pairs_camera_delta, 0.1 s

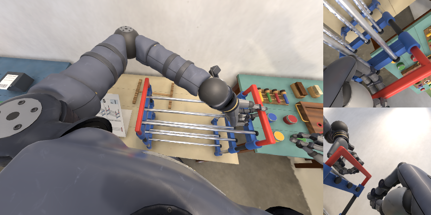R 453 109 395, -51 -39 76, -30 -75 -59, 0, tips 13 41 124, 24 47 125, 6 51 124, -10 41 61, -21 40 55. L 327 14 401, 100 9 -2, 2 -49 -87, 11, tips 14 -26 125, 23 -52 123, 5 -52 122, -10 -43 56, -22 -42 51. Base. Head 25 63. Camera 749, 0 -45 -89

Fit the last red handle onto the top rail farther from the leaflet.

R: position x=+0 y=-1 z=+0 thumb thumb_x=+0 thumb_y=+3 thumb_z=-1 index index_x=+0 index_y=+2 index_z=+0 middle middle_x=+0 middle_y=-1 middle_z=+0 ring ring_x=+0 ring_y=+0 ring_z=+0 little little_x=+1 little_y=+1 little_z=-1 | L: position x=+4 y=-2 z=-1 rotation rx=+0.3 ry=-0.3 rz=+0.2 grip=-11 thumb thumb_x=+8 thumb_y=-52 thumb_z=-28 index index_x=-4 index_y=+18 index_z=-10 middle middle_x=-1 middle_y=+14 middle_z=-9 ring ring_x=+0 ring_y=+0 ring_z=+0 little little_x=+0 little_y=+0 little_z=+1 | base forward=+0 left=+0 turn_left=+0.0
